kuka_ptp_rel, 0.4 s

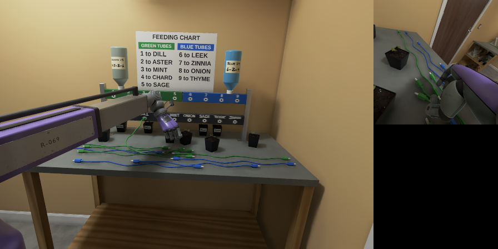R joints -3 93 252 -40 -101 125, 783 -99 62, 24 -16 -96, -54 -84 0, 9, tips 18 28 104, 18 68 105, 6 36 87, -8 32 78, -18 32 70. Torso joints 570. Base. Camera -4 -509 402, 87 40 -28, 42 -91 3

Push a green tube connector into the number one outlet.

PTP_REL {A1 0.19, A2 -0.06, A3 -19.5, A4 -0.74, A5 5.21, A6 -5.03}
GRIP(9.0)
